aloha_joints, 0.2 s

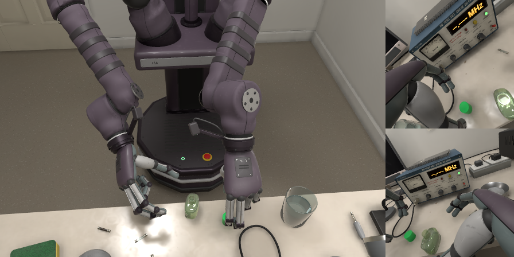R joints 23 47 28 100 -11 -16 29, 747 -114 67, 29 77 -57, 94 -35 0, 89, tips 15 -10 140, 24 94 141, 6 94 141, -9 33 70, -22 32 63. L joints -20 58 -5 74 -57 28 58, 797 28 81, 0 0 -100, -100 0 0, 61, tips 15 -4 140, 23 -80 141, 7 -80 140, -9 -32 70, -22 -32 63. Torso joints 444. Camera 1140 -81 716, -68 5 -74, 7 100 0
[-0.347, 1.010, -0.080, 1.283, -0.988, 0.487, 1.016, 0.54, 0.015, -0.004, 0.140, 0.023, -0.080, 0.141, 0.007, -0.080, 0.140, -0.009, -0.032, 0.070, -0.022, -0.032, 0.063, 0.408, 0.827, 0.494, 1.750, -0.200, -0.273, 0.507, 0.78, 0.015, -0.010, 0.140, 0.024, 0.094, 0.141, 0.006, 0.094, 0.141, -0.009, 0.033, 0.070, -0.022, 0.032, 0.063, 0.444]

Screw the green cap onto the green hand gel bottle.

[-0.341, 1.032, -0.083, 1.267, -0.991, 0.478, 1.018, 0.46, 0.015, -0.012, 0.140, 0.023, -0.073, 0.141, 0.007, -0.073, 0.140, -0.009, -0.032, 0.070, -0.022, -0.032, 0.063, 0.386, 0.846, 0.479, 1.736, -0.189, -0.284, 0.501, 0.72, 0.015, -0.004, 0.140, 0.024, 0.087, 0.141, 0.006, 0.089, 0.141, -0.009, 0.033, 0.070, -0.022, 0.032, 0.063, 0.444]
